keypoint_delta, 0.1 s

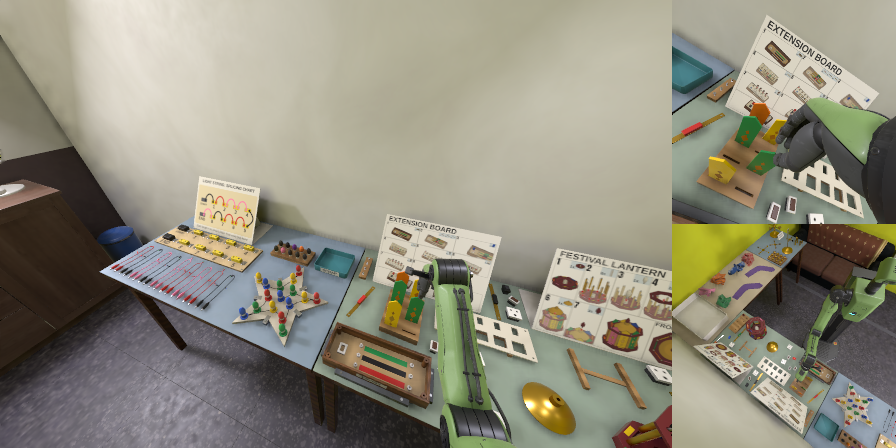R 271 583 458, -8 100 1, 41 3 91, 15, tips 15 31 125, 24 62 126, 6 62 125, -10 40 66. Base. Camera 1555, 0 58 82, 100 0 0

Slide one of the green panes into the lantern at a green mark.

R500507500502500504498500496t500500500i500500500m500500500r500500500 B500500500
